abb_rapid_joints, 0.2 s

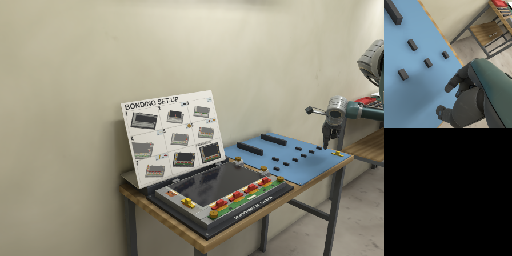R joints -54 3 50 135 3 -89 82, 36 -475 82, 1 0 -100, -40 -92 0, 14, tips 15 26 124, 15 68 125, 6 44 74, -10 40 66, -21 39 60. Torso joints 784. Base. Camera 693 796 565, -5 -95 -30, -100 5 1
MoveAbsJ [-54.0,3.0,50.4,135.4,3.5,-88.9,82.2], vmax, fine, tool0;
g_MoveTo 14.4;
Set_thumb [15.1,26.2,124.3];
Set_index [15.1,67.5,125.0];
Set_middle [6.3,43.5,74.0];
Set_ring [-9.8,39.9,65.9];
Set_little [-21.0,38.7,60.0];
Set_torso [784.0];
Set_base [0.0,0.0,0.0];

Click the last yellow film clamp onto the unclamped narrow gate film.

MoveAbsJ [-53.6,2.4,57.9,130.2,7.1,-90.8,85.1], vmax, fine, tool0;
g_MoveTo 14.2;
Set_thumb [15.2,26.1,124.2];
Set_index [15.2,66.7,124.7];
Set_middle [6.1,43.8,73.7];
Set_ring [-9.8,39.9,65.8];
Set_little [-20.7,38.6,60.0];
